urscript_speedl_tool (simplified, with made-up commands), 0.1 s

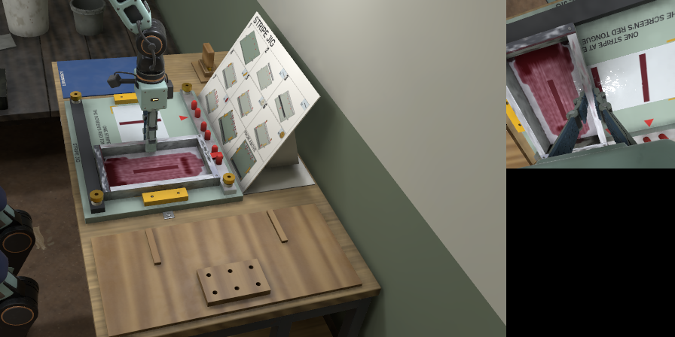R -151 898 1170, 0 100 -1, -32 1 95, 15. Base. Camera 943, 7 63 77, 99 -12 0

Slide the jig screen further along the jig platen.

speedl(in_tool([0.005, 0.003, 0.001, -0.04, -0.01, 0.00]), a=5)
rq_move(203)
set_base([0.000, 0.000, 0.00])
